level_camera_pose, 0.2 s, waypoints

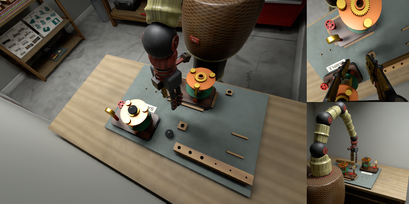R -26 503 299, 0 100 1, 63 1 -78, 54. Base. Camera 668, -16 85 50, 98 19 0
R493626325500600501563501422054 B500500500

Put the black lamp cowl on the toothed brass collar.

R491631313500600500553500415054
